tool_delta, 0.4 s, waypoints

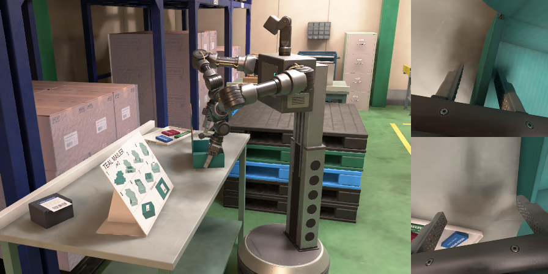R -8 621 2178, -31 95 -3, 9 0 -100, 107. L -8 713 1835, -41 91 -6, -9 2 100, 48. Base. Camera 1589, 0 30 95, 100 1 0

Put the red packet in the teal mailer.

R465406514497503486500 L499500497497500499508 B500500500
